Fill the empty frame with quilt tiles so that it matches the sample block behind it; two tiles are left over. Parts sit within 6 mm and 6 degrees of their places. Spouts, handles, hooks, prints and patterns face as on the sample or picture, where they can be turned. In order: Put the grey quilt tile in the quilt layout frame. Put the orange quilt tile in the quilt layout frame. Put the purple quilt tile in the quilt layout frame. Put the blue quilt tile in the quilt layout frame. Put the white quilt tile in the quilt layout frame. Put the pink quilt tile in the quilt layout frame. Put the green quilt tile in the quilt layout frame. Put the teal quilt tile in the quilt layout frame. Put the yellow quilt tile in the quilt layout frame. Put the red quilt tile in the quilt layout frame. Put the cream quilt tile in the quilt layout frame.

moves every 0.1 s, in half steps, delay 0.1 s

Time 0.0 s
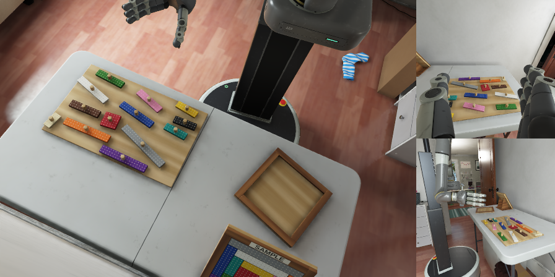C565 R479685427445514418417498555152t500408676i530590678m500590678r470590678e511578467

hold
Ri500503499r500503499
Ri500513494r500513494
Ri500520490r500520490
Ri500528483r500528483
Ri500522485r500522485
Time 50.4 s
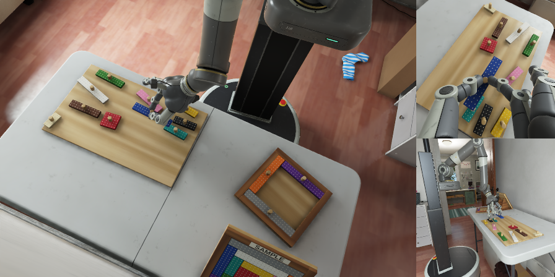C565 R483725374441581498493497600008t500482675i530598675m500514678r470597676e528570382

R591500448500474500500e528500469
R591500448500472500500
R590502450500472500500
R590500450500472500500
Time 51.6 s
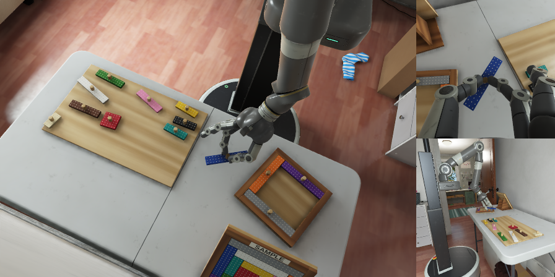C565 R544725339454581463433496574008t500482675i530595676m500514678r470595676e553573361

R588498449498472499500
R588500449498472499500
R588500449500472500500
R590500450500472500500
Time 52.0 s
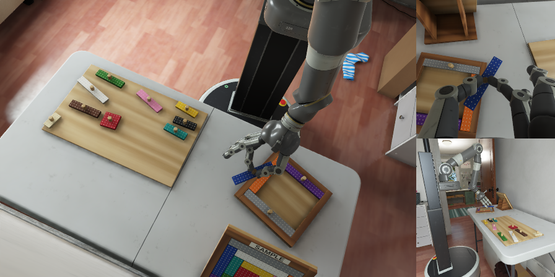C565 R564725327464581453418496558008t500482675i530595676m500514678r470595676e563574356

R588500449500474500500e535504486
R588500449500474497500
R587502447500474497500
R588506449500476500500
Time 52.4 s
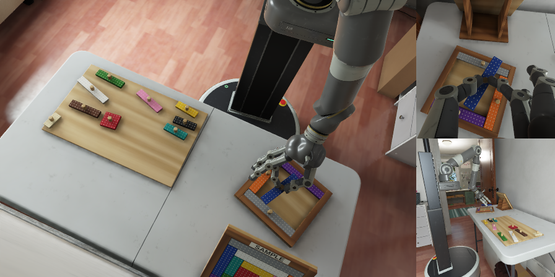C565 R585725316474581447408496540008t500482675i530595676m500514678r470595676e573575353

R586514452500478500500
R567526460498484499500
R542534474498490499500
R520530487500494500500
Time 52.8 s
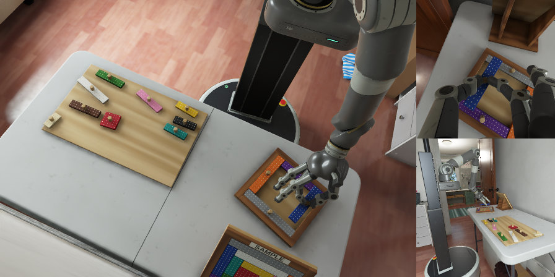C565 R602727306482581444403496526008t500482675i530595676m500514678r470595676e582579349

R505522496
R500512500
R499506502
hold
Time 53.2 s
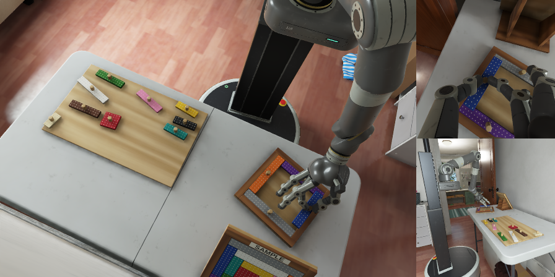C565 R606734303484581443403496522008t500482675i530595676m500514678r470595676e583585346

hold
R500500500
hold
R500502500
R500508500496500502500
R503514500492502507500
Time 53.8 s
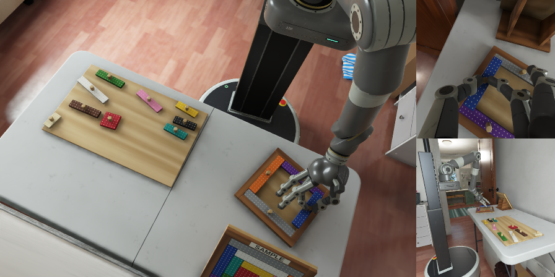C565 R606734303484581443403496522008t500482675i530595676m500514678r470595676e583585346

R503520500494502505500
R502522501
R499518502
R499514502
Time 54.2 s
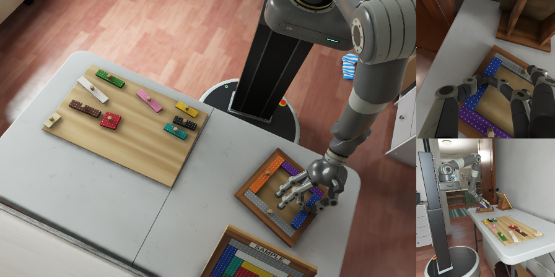C565 R606738303481578440403494523008t500482675i530595676m500514678r470595676e586591343

R506510499
R509504502
R504504501504500498500
R501506498508500493500
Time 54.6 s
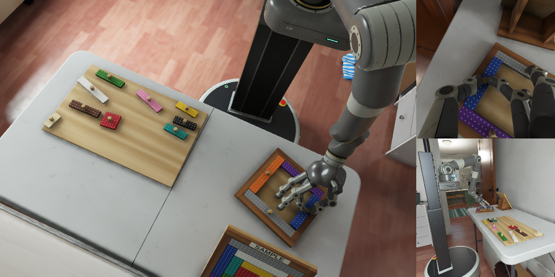C565 R607740303481578440403494523008t500482675i530595676m500514678r470595676e587593342

R500506497
hold
hold
hold
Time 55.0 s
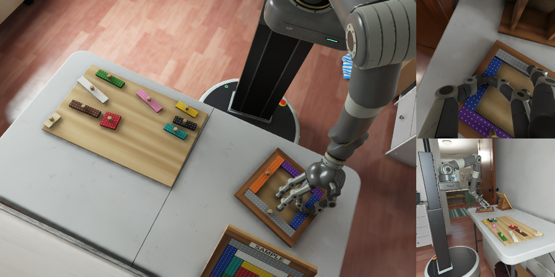C565 R607742303483580443403496523008t500482675i530595676m500514678r470595676e585593343

R500502500t500505498i500499500m500491497r500499500
R502504501t500502499m500497499
Rt500499500i500501500m500501500r500501500
Rt500497500i500501500m500502500r500501500
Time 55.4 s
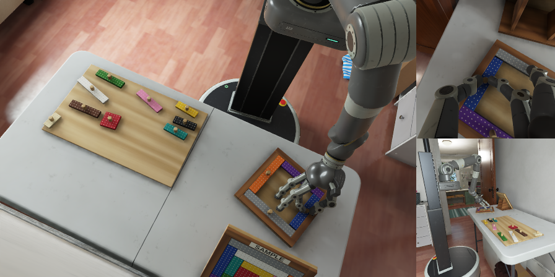C565 R607742303483581443403496523009t500482675i530595676m500514678r470595676e585593342

Rt500496500m500503499
Rt500495500m500503499
Rt500492501i500514492m500507500r500514492
Rt500491501i500517491m500505500r500517490
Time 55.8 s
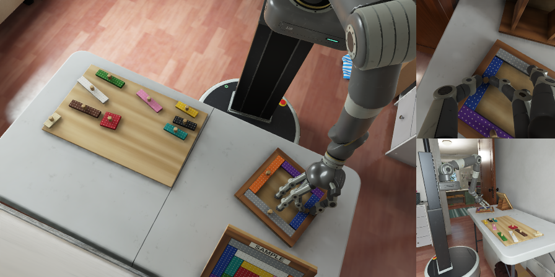C565 R607742303483580443403496523014t500480675i530596676m500518678r470596676e585593342

Rt500491501i500516490r500520488
R498498499t500492501i500516489m500501500r500515490
R498492499t500493501i500512490r500512491e493494502
R497472500t500498501i500509492e490474510
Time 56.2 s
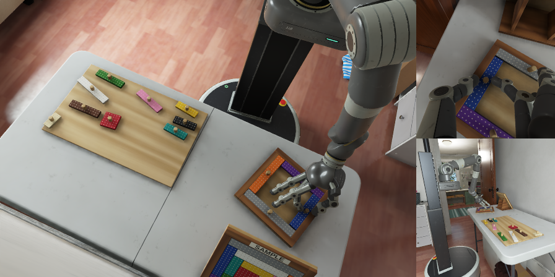C565 R607742303483580443403496523027t500472675i530615665m500523678r470617663e585593342

R491450506t500504500i500504497r500504496
R468438516500502500500
R442440527500504500500r500502498
R423456537500506500500r500505496
